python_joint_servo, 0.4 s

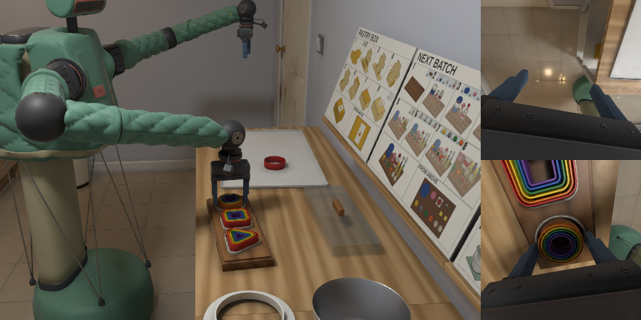R joints 105 66 -116 108 -88 76 -68, 718 -437 53, 0 -1 -100, -95 -32 1, 80. L joints 99 82 -78 106 -83 109 -155, 630 608 315, 0 0 -100, 0 -100 0, 110. Torso joints 602. Base. Camera 930 -1704 704, -13 92 -38, 99 14 0
right.servo_j([1.839, 1.149, -2.033, 1.883, -1.538, 1.334, -1.186])
right.gripper.move(0.080)
left.servo_j([1.730, 1.428, -1.368, 1.843, -1.451, 1.906, -2.704])
left.gripper.move(0.110)
torso.move(0.602)
base.move(0.000, 0.000, 0.000)

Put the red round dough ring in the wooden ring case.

right.servo_j([1.859, 1.138, -2.015, 1.890, -1.519, 1.362, -1.172])
left.servo_j([1.729, 1.429, -1.368, 1.843, -1.451, 1.905, -2.704])
torso.move(0.603)
